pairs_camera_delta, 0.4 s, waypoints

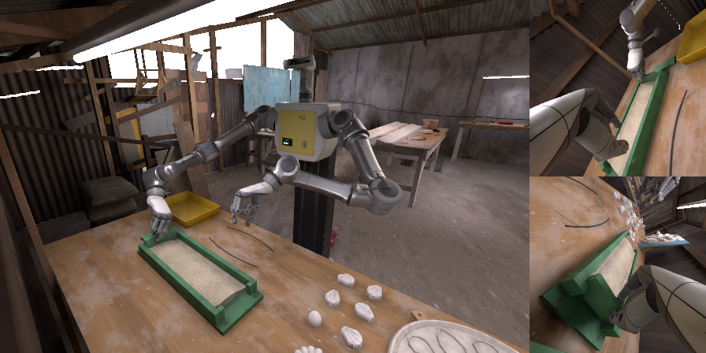R -401 223 873, -29 95 -7, 77 19 -61, 2, tips 16 38 134, 17 63 135, 7 48 68, -11 47 60. L -76 147 787, -24 97 1, 94 23 24, 14, tips 15 -29 134, 16 -72 136, 7 -47 81, -11 -43 72. Base. Camera 1382, 0 -94 -33

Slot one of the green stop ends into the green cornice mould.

R: position x=+0 y=+0 z=+0 grip=+7 thumb thumb_x=-1 thumb_y=-6 thumb_z=+0 index index_x=-1 index_y=+5 index_z=+0 middle middle_x=+0 middle_y=+0 middle_z=+1 ring ring_x=+0 ring_y=+0 ring_z=+0 | L: position x=+0 y=+0 z=+0 grip=+1 thumb thumb_x=+0 thumb_y=+0 thumb_z=+0 index index_x=-1 index_y=+0 index_z=+0 middle middle_x=+0 middle_y=+0 middle_z=+0 ring ring_x=+0 ring_y=+0 ring_z=+1 | base forward=+0 left=+0 turn_left=+0.0
